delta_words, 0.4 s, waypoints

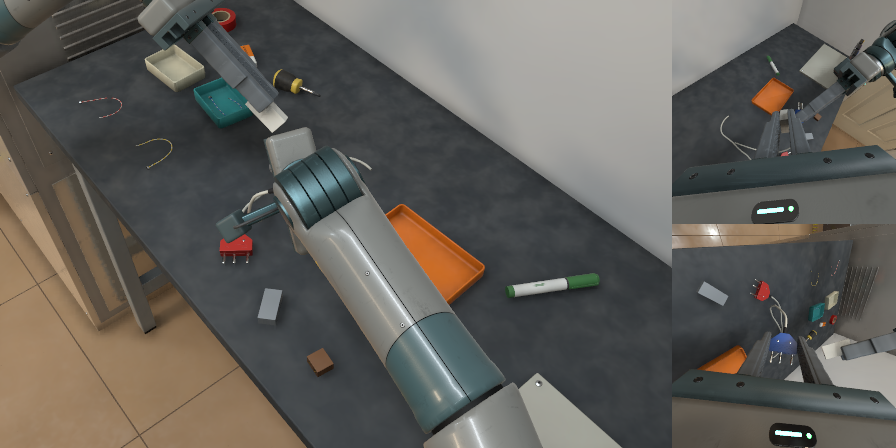R -64 653 609, -19 70 68, -26 -71 66, 47. L -92 573 694, 66 66 -36, -18 -32 -93, 15. Camera 829, 0 77 64, 100 0 0

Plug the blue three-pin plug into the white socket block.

R left 34 up 6 away 2 tipaway 6 ccw 23 tipright 14 close 10 L right 36 down 8 near 45 tipaway 0 close 15
